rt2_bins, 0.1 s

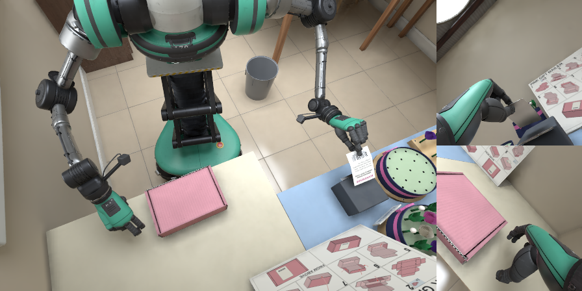R 551 -227 843, 0 1 -100, 88 48 0, 73, tips 15 3 125, 24 90 125, 6 90 126, -10 40 66, -21 39 59. L 483 503 913, 93 21 -31, -30 -7 -95, 0, tips 15 -44 124, 16 -54 125, 6 -46 63, -10 -43 56, -22 -42 51. Base. Camera 715 7 1605, -43 8 -90, 17 99 1

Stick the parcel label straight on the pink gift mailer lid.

0 128 128 128 128 128 128 63 128 128 128 128 128 128 128 128 128 128 128 128 128 128 128 128 128 128 128 128 128 255 128 128 128 128 128 128 128 128 128 128 128 128 128 128 128 128 128 128
